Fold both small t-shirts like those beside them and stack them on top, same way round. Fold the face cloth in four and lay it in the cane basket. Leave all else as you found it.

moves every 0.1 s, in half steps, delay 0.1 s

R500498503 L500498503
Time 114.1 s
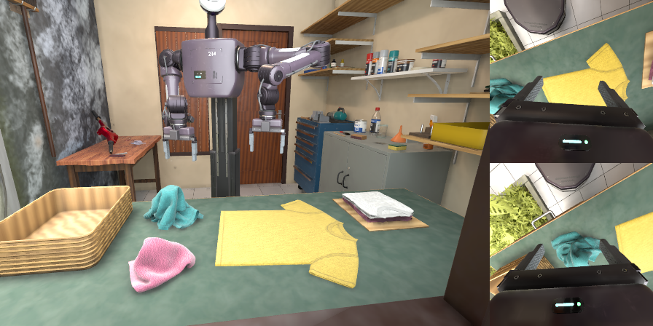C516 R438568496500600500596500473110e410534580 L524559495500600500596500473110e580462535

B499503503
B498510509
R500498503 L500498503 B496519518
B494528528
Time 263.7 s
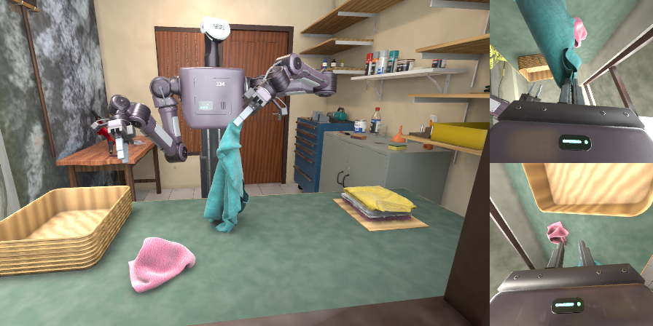C516 R399559456523580445494557582028e420571543 L494526444436564457527466410003e588492530

hold
hold
hold
hold
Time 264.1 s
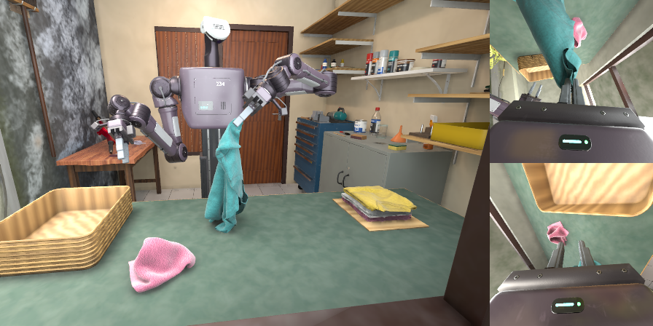C516 R399559456523580445494557582028e420571543 L494526444436564457527466410003e588492530

hold
hold
hold
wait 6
R499494501 L499494501
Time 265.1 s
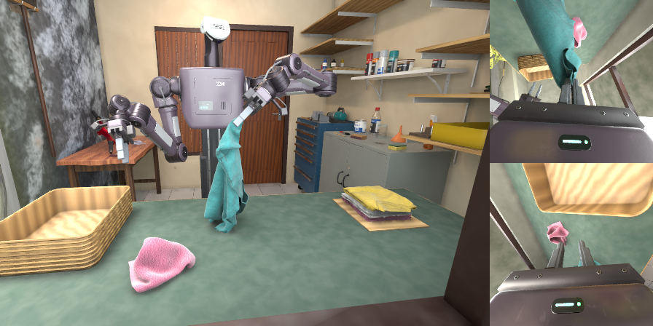C516 R399559456523580445494557582028e420571543 L494526444436564457527466410003e588492530

R499486501e497488494 L499486501e497484497
R499474501e500472497 L499472501e497470497
R500462503e500462497 L498460504e497462497
R498454504e496460493 L498452504e499460496
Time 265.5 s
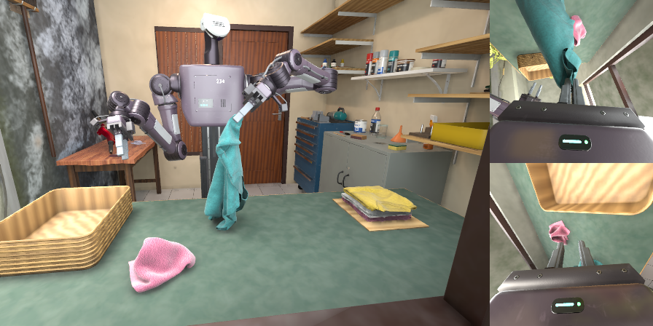C516 R399553456523580445494557582028e420567543 L494521444436564457527466410003e588487530

R498450504e492460491 L500450503e497458494
R499456501e496460493 L499454501e499460496
R499460501e497460494 L499460501e499462496
R499460501e499460496 L499460501e499462496
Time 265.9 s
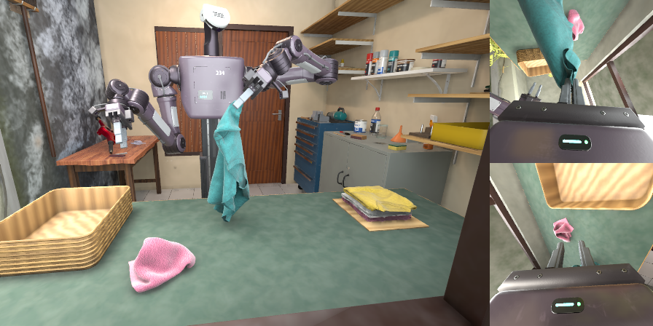C516 R399543456523580445494557582028e419558542 L494511444436564457527466410003e588478529

R499458501e499460496 L498458504e499460496
R500462503e500460497 L498460504e497460497
R498462504e500462497 L498460504e499462496
R498462504e499462496 L499460501e499462496
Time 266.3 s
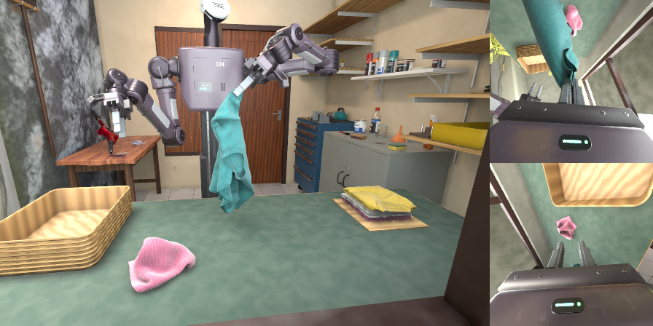C516 R399534456523580445494557582028e419549542 L494502444436564457527466410003e588469530

R499464501e500462497 L499464501e499464496
R499462501e499462496 L497462503e499464496
R499462501e500462497 L498462504e499464496
R497462503e500460497 L498460504e499462496
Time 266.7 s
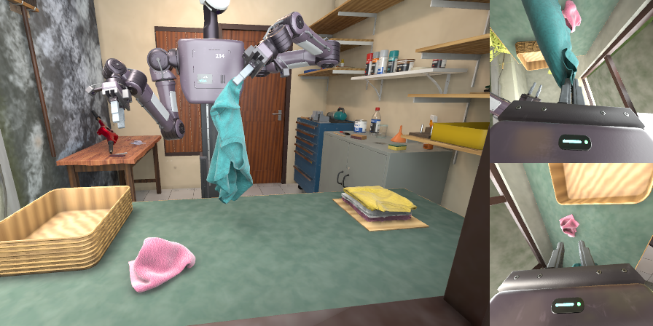C516 R399526456523580445494557582028e419541542 L494494444436564457527466410003e588461529

R498462504e500460497 L500460503e499460496
R500466503e503460500 L499464501e499462496
R500476503e508462503 L499474501e500468497
R499488501e507478502
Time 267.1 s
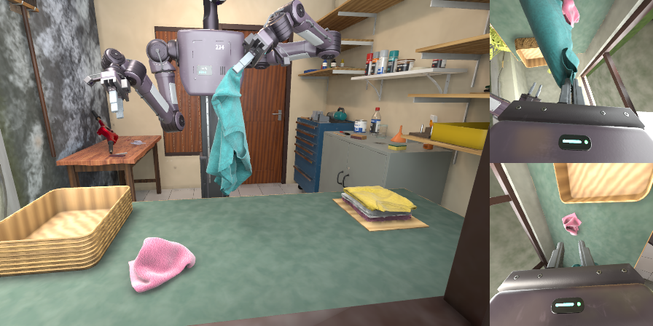C516 R399519456524580445494557582028e420532543 L494487444436564457527466410003e588453530

hold
hold
hold
hold
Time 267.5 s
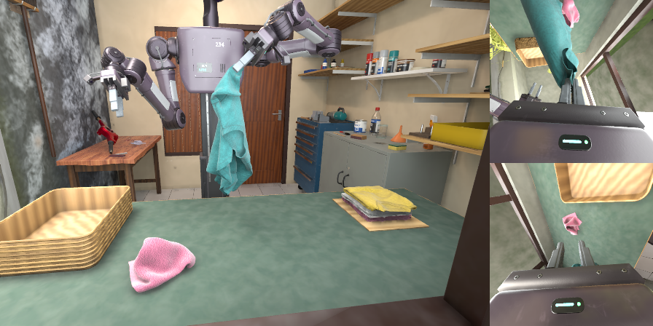C516 R399519456523580445494557582028e420532543 L494487443436564457527466410003e588452530

R498498504 L498496504
hold
hold
hold
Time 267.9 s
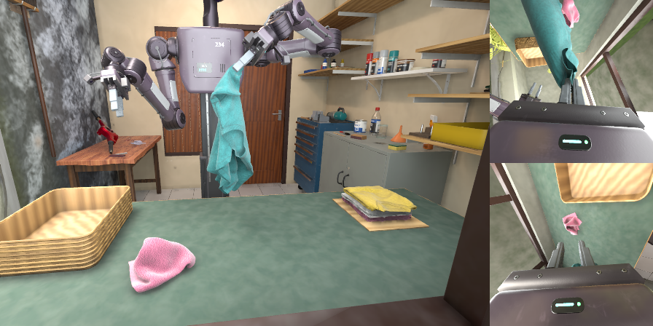C516 R399519456523580445494557582028e420532543 L494486444436564457527466410003e588452530

hold
hold
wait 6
R497498500
R495494494499504501500
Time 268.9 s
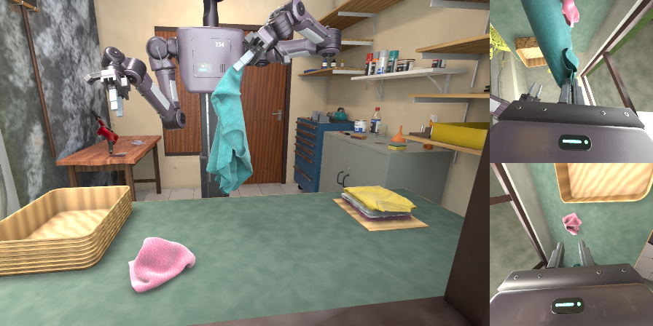C516 R399519456523580445494557582028e420532543 L494486444436564457527466410003e588452530

R492490485497508503500
R488486478494512505500
R487482471491516508500
R486476464490520507500
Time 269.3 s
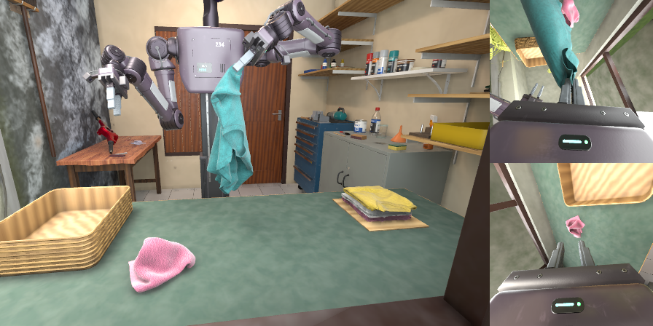C516 R397516452517579441498560580028e416532542 L494486444436564457527466410003e588452530

R486470458487522506500
R488462454483524508500
R492458450477524507500
R500452446471524504500
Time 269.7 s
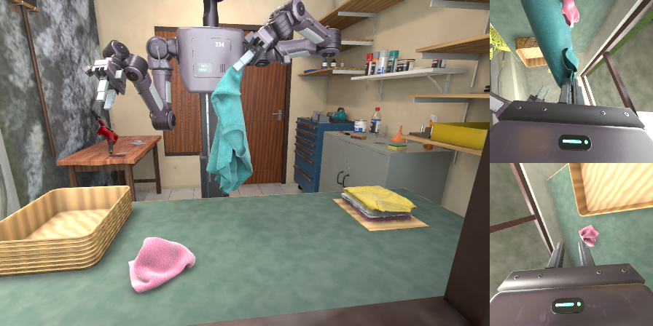C516 R395509442501573431508568573028e404532539 L494486444436564457527466410003e588452530

R510446445466522501500e448492488
R519442447463520498500e445490488
R532442449461516492500e441486486
R543444452458510490500e440482484
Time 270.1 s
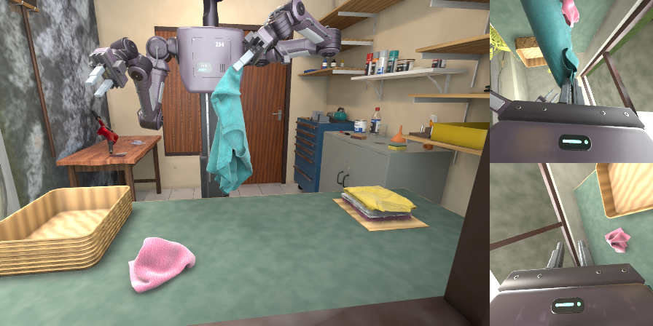C516 R398498429488553416518584551028e390529537 L494487444436564457527466410003e588452530

R556446457455504487500e441478486
R570454466457496482500e441476489
R579464477460488477500e441472492
R588478487463480474500e438468491
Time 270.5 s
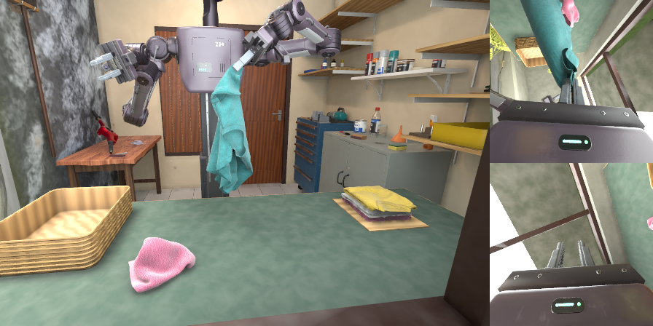C516 R412487420492525404529593522028e375523534 L494486444436564457527466410003e588452530

R594490496469472474500e437460490
R596504505476464473500e434452487
R597518512484456477500e434446484
R593534519492452483500e437438481
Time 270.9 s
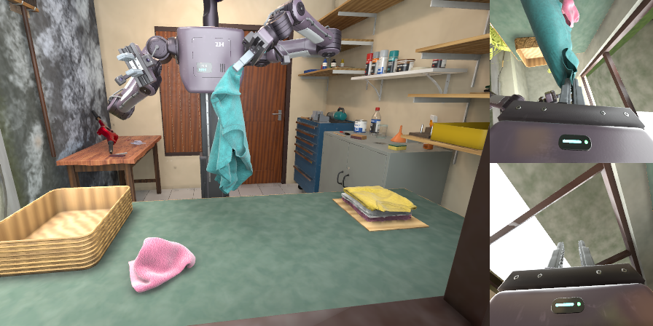C516 R432487418517503401544589511028e361513531 L494487444436564457527466410003e588452530

R582552522502448490500e440430479
R564568526511446498500e442424477
R538582527522448507500e449422479
R509586527529456514500e457424482
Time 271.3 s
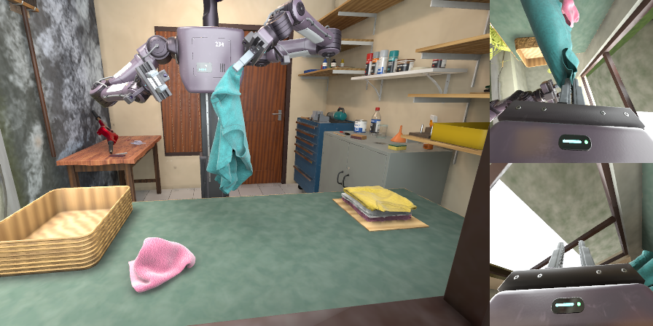C516 R449499423553505415541586531028e349497527 L494487444436564457527466410003e588452530

R482584525533466516500e464428487
R464578522536474516500e472436490
R448566520536482516500e479444495
R442554520532490514500e483454499
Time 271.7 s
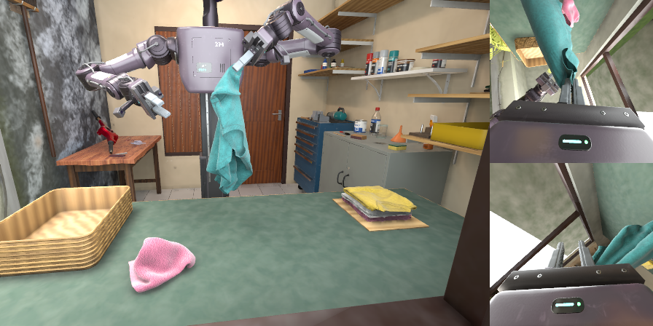C516 R444518428569532435521577560028e341482526 L494486444436564457527466410003e588452530

R444544519529494511500e487462501
R447534516526496511500e492470500
R455522513521498508500
R465516513517500506500
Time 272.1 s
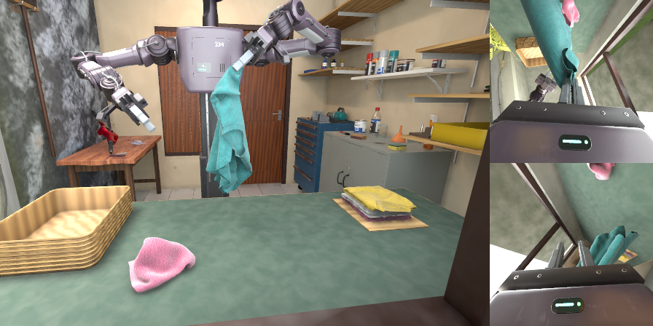C516 R431527431568550446513564576028e339474527 L494486444436564457527466410003e588452530

R478508509510502505500
hold
hold
hold
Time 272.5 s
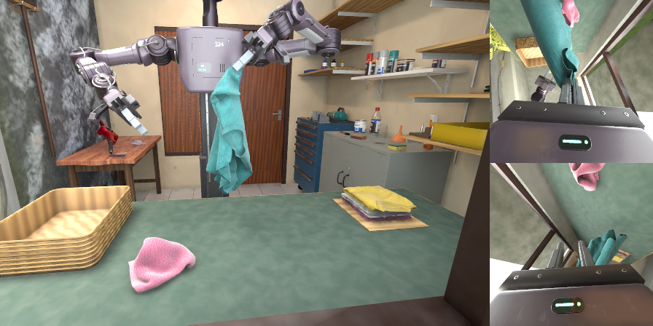C516 R427529432566555449512559580028e338472528 L494486444436564457527466410003e588452530

hold
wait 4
R501498504503498497500 L501498504499502499500
R503498506504496496503 L503500506496506496500
R504498507504496496500 L504502507493508493500
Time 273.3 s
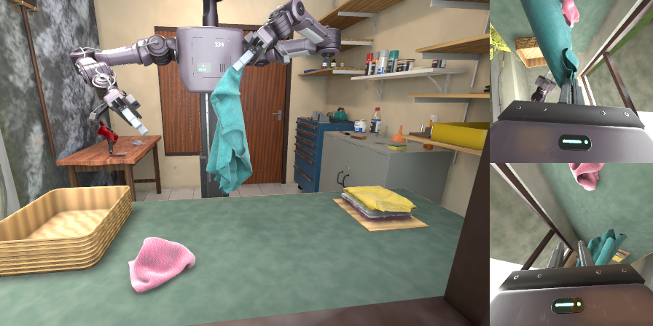C516 R428529432567555451512558581028e338472527 L494486444436564457525465410003e588452530

R507498510507496493505 L504502507492510491500
R508496512509494492500 L504502510492514488500
R508496512509492492500 L504504510491516487500
R508496512512492492500 L505504509488518487500
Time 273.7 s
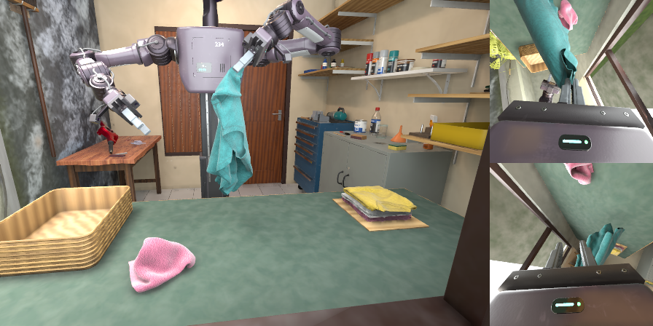C516 R429528434572554457511553584033e339473527 L495487445438567459514458410003e588451529

R508496512512492492504 L505504509488518487500
R509496510509492492500 L507504510489516488500
R508498512509494492500 L504504510491516487500
R509496513510494491500 L504504510491518487500
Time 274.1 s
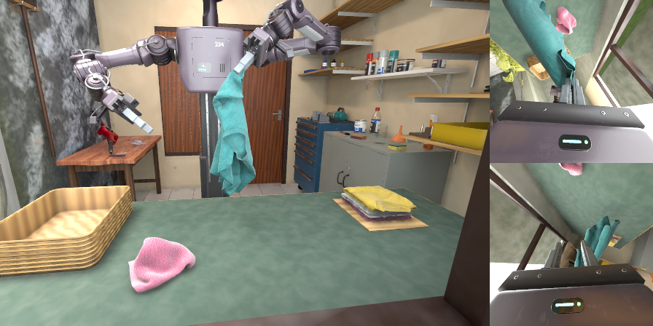C516 R431528436578553465509545589037e340475525 L496489446439569462498450413003e588450529

R508496512510492491500 L504504510489518488500
R508498512509492492500 L504504510489518488500
R508498512507494493503 L504504510489518488500
R508496512509494492500 L502504509491518487500
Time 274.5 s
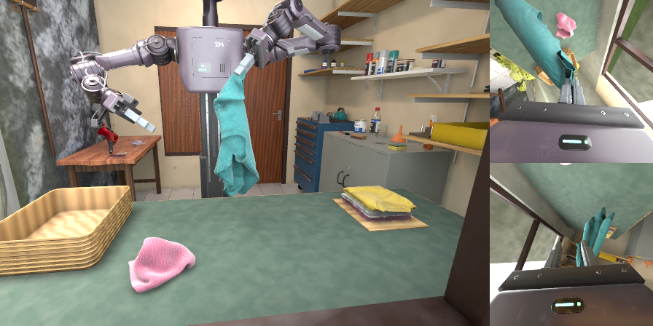C516 R432528438583550474507538592037e341477524 L496490448441572464481445419003e587449529

R508496512510494493500 L504506510491518487500
R507498510509494495500 L502506509489518488500
R509498510507494493500 L502504509489518488500
R509498510509494492500 L502504509491518487500
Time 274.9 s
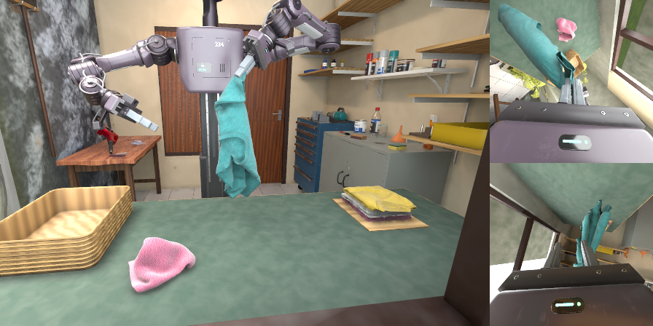C516 R434527439586547481505531595040e342479522 L497491449443575467464441427003e587448528

R508496512509494492500 L502504509492518488500
R508496512507494493500 L502504509491518490500
R508498512509494495500 L502504509489518488500
R508498512509494495500 L502504509491518487500
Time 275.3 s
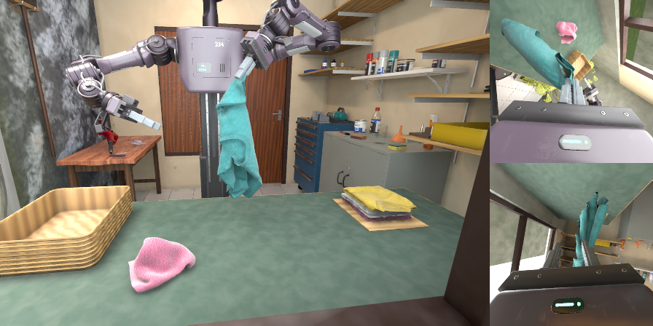C516 R436527441590543488502524597040e343481520 L497493450446578469449440438003e586446527

R507496510507494493500 L502504509492520488500
R507496510507494493500 L501506510492520488500e493486493
R507498510506494495500 L501506510492518488500
R508498512506496495500 L502504509492520488500
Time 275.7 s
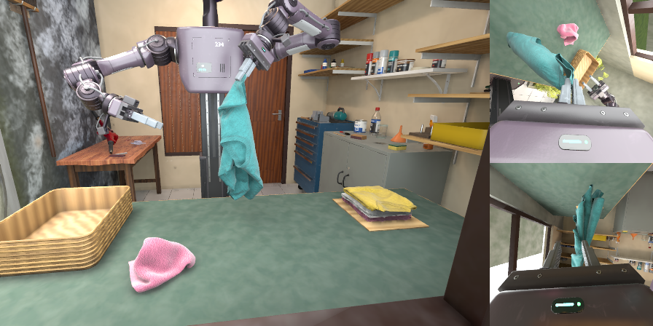C516 R437527443592539495498518598040e345483518 L497494452449581472435442450003e585444525

R508496512509496495500 L502506509492520488500
R508496512509494495500 L501504507491520490500
R508498509506494495500 L500504508492520491500
R508498509506496495500 L502506509493520490500
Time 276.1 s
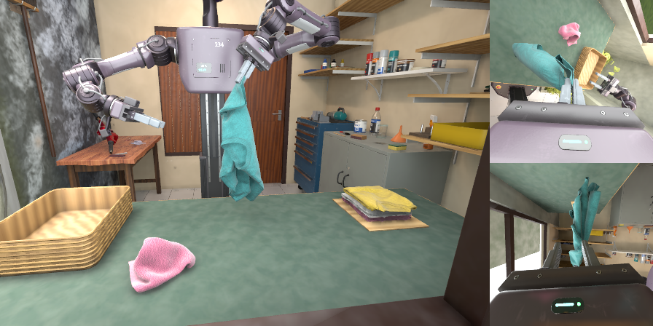C516 R439527445594535500495512599040e346485516 L497495453452584474424445465003e584443524

R508496509506496495500 L502506509493518490500
R507496510506496495500 L500504508493518490500
R505498509506496497500 L500504508495516491500
R504498507504496499500 L500502506496512493500
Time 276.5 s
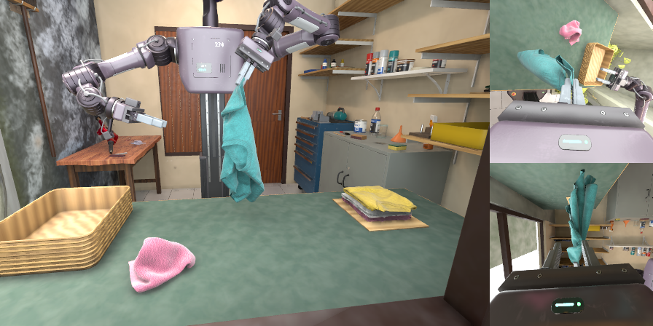C516 R440526446595531505492508599040e348486515 L497497454455586477416450479003e582441523

R504498507501498499500 L501500504496508496500
hold
R501498504
R501498504500500500500
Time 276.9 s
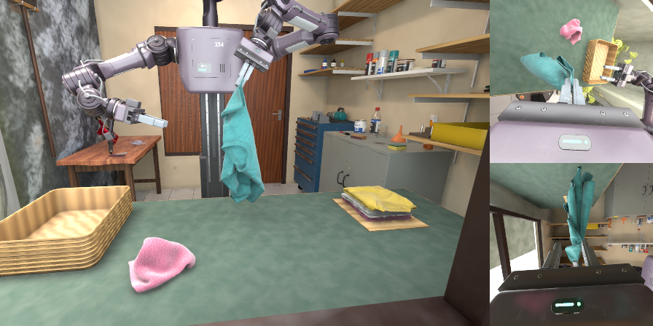C516 R440526447595531506491507599040e348486514 L497497454456587477414452484003e582441522

hold
hold
R501498501
hold
R504498504499500499500
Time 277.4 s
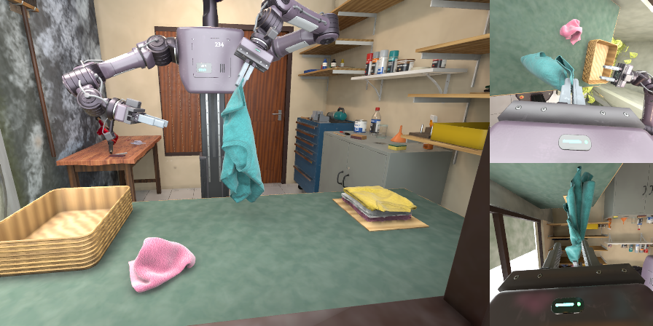C516 R440526446595530507491507599040e348486514 L497497454456587477414452484003e582441522

R512498508496502496500
R524498511492502494500
R533500513489504494500
R545500513486504491500
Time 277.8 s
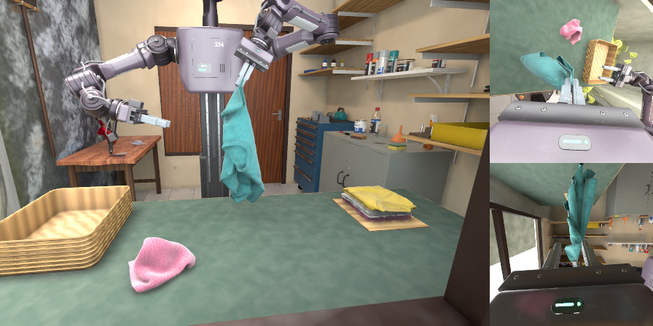C516 R444526448596528504492511599040e348488516 L497497454456587477414452484003e582441522

R552500518484504488500
R554500518481506488497
R554500518481506488500
R554500518481506488500e514526506
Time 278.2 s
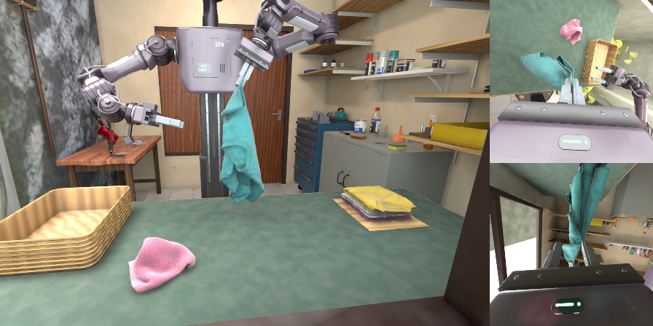C516 R455527451598519498497524597040e350494520 L497497454456587477414452484003e582441522

R554500518481506488500e515526505
R554502518481508488500
R554502518482508486500
R550502517484506488500
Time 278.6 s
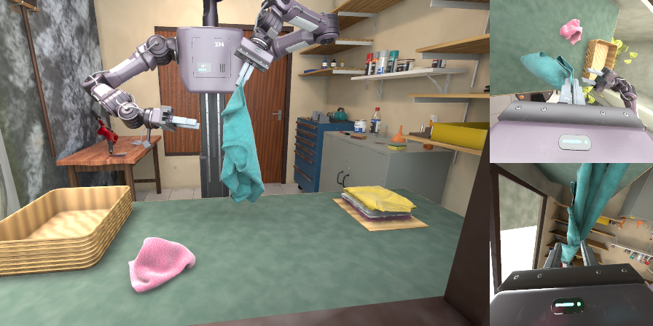C516 R467527454599509491505538592037e353500522 L497497454456587477414452484003e582441522

R545500516483506491500
R536500513488506492500
R525498510492504494500
R514500506494502497500
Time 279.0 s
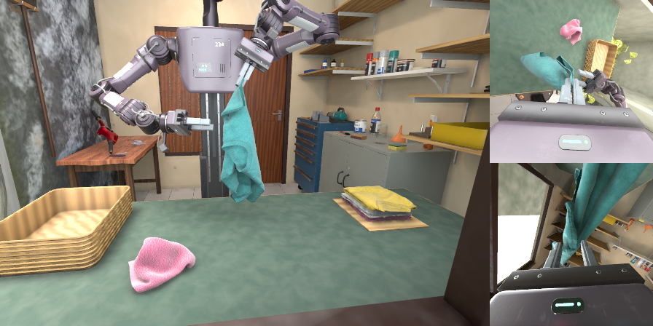C516 R477528457599501486512547588037e357506523 L498497454456587477414452484003e582441522

R504500504
hold
R500498503
hold
R503498503
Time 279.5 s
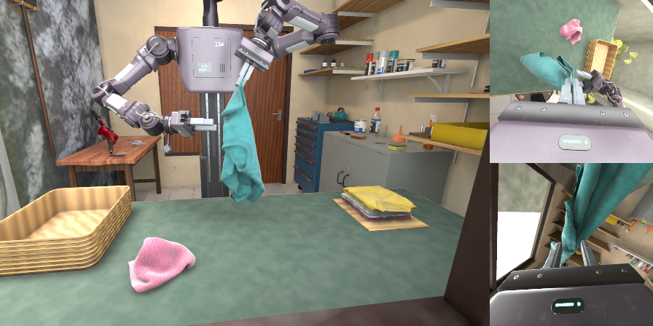C516 R478528457599500486513548587037e358506523 L497497454456587477414452484003e582441522

R507498502
R511498501500500500503
R517498498
R521498497500500500505
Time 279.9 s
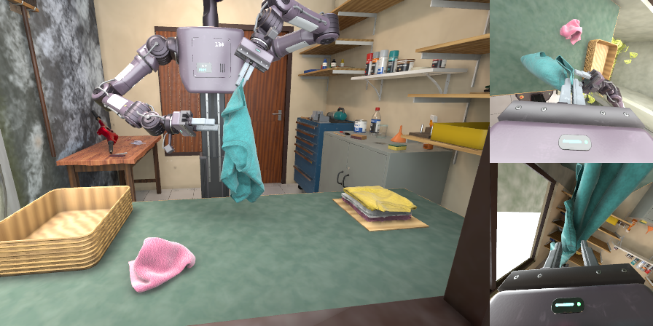C516 R480528457599500486513548587037e359508522 L498497454456587477414452484003e582441522

R526498498
R528498499
R528498499
R526498498
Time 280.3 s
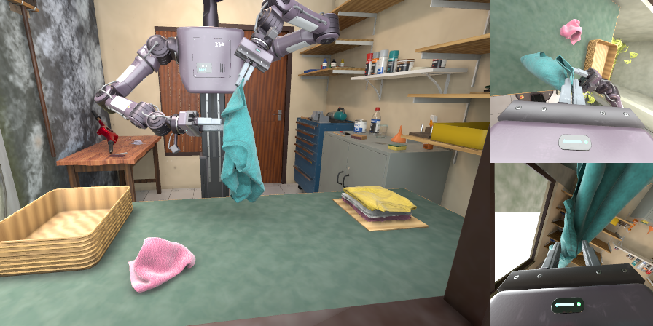C516 R487528456599500486513548587042e364510519 L498497454456587477414452484003e582441522

R523498498
R520498501
R514498501
R507498502
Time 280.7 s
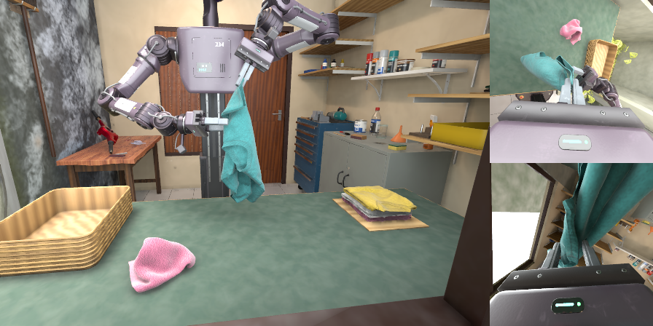C516 R491527455599500486513548587042e367512517 L498497454456587477414452484003e582441522

hold
hold
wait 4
R497500503
hold
